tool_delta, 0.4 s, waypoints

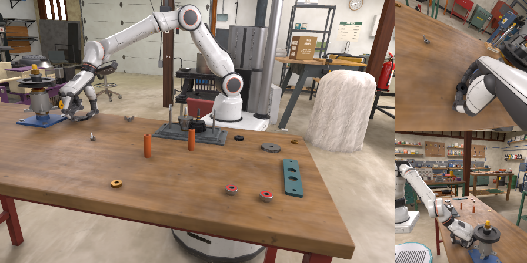R -439 336 969, 11 99 -7, -53 0 -85, 16, tips 24 40 154, 24 92 156, 9 62 93, -14 58 83, -30 58 75. Base. Camera 334, 2 35 94, 100 -5 0

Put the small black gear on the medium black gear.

R527493472502500487485t501513495i502488495m500502496r499502497l500501497 B500500500
